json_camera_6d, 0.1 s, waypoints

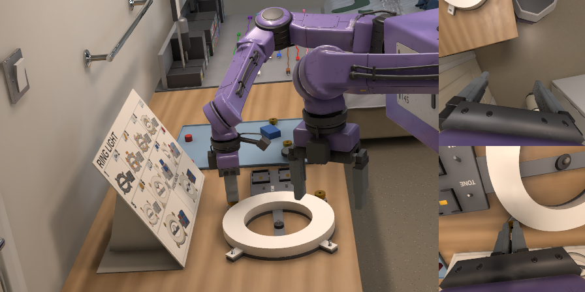R 31 116 1733, 12 90 41, 2 41 -91, 9. L 180 80 1195, 11 90 41, 87 11 -48, 94. Base. Camera 868, -12 -90 -41
{"right": {"position": [0.031, 0.116, 1.733], "rotation": [0.993, -0.111, -0.033, 0.016, 0.415, -0.910], "gripper": 0.009}, "left": {"position": [0.180, 0.080, 1.195], "rotation": [0.478, -0.415, 0.774, 0.871, 0.109, -0.480], "gripper": 0.094}, "base": [0.000, 0.000, 0.000]}

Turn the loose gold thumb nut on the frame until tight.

{"right": {"position": [0.031, 0.116, 1.734], "rotation": [0.829, -0.317, 0.461, 0.547, 0.290, -0.785], "gripper": 0.009}, "left": {"position": [0.180, 0.080, 1.195], "rotation": [0.487, -0.413, 0.770, 0.866, 0.113, -0.487], "gripper": 0.094}, "base": [0.000, 0.000, 0.000]}
